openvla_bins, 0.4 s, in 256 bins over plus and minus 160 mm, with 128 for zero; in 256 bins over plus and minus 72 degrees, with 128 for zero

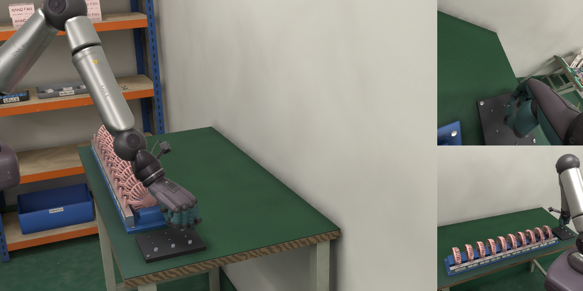R -82 200 1276, 5 94 33, 89 10 -44, 0, tips 17 36 106, 19 53 108, 7 44 67, -10 42 59, -21 41 54. Base. Camera 1408, -5 -94 -32

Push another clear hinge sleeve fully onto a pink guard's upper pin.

84 91 140 128 128 128 0 128 128 128 128 128 128 128 128 128 128 128 128 128 128 128 128 128 128
